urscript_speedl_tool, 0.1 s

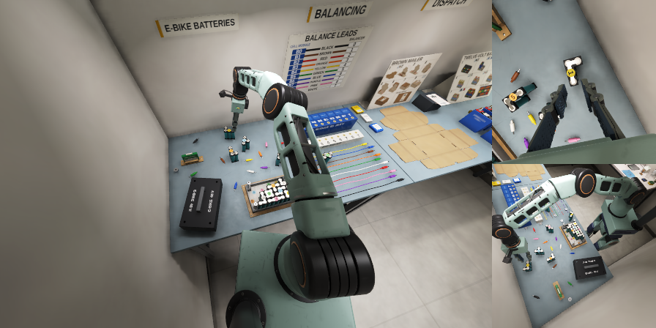R -64 646 695, -18 98 0, 1 0 100, 33. Base. Camera 752, 0 83 56, 100 0 0

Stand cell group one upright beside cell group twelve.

speedl(in_tool([0.001, -0.001, 0.022, 0.00, 0.00, 0.00]), a=5)
rq_move(194)
set_base([0.000, 0.000, 0.00])
